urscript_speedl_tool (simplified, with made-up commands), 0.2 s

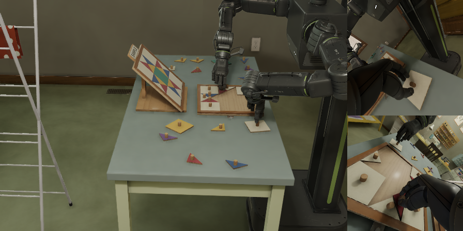R 210 767 1653, 0 100 0, -21 0 -98, 6, tips 13 30 105, 20 50 105, 5 48 105, -8 34 53, -18 34 49. L 308 757 1364, 0 100 0, -35 0 -94, 25, tips 13 -21 104, 20 -58 105, 5 -58 105, -8 -34 55, -18 -33 50. Base. Camera 797, 0 48 88, 100 0 0

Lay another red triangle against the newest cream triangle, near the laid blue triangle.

right: speedl(in_tool([-0.008, -0.012, 0.006, 0.00, 0.00, 0.00]), a=5)
right: rq_move(246)
right: set_thumb([0.000, 0.000, 0.000])
right: set_index([0.000, 0.000, 0.000])
right: set_middle([0.000, 0.000, 0.000])
right: set_ring([0.000, 0.000, 0.000])
right: set_little([0.000, 0.000, 0.000])
left: speedl(in_tool([0.000, 0.000, 0.000, 0.00, 0.00, 0.00]), a=5)
left: rq_move(177)
left: set_thumb([0.000, 0.000, 0.000])
left: set_index([0.000, 0.000, 0.000])
left: set_middle([0.000, 0.000, 0.000])
left: set_ring([0.000, 0.000, 0.000])
left: set_little([0.000, 0.000, 0.000])
set_base([0.000, 0.000, 0.00])
